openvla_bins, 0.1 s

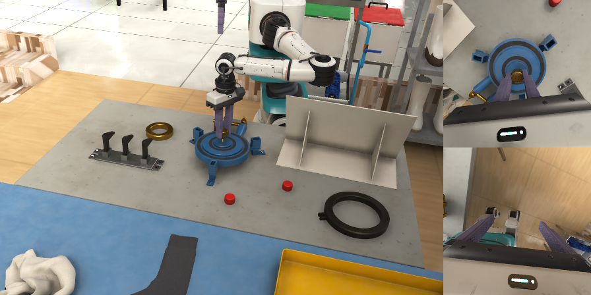R -2 -553 1972, -3 83 55, 4 -55 83, 128. L 6 -53 1538, -4 83 55, -73 36 -59, 31. Base. Camera 1722, 3 -83 -55

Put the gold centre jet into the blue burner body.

128 128 128 128 128 128 255 128 129 129 128 128 128 1 128 128 128
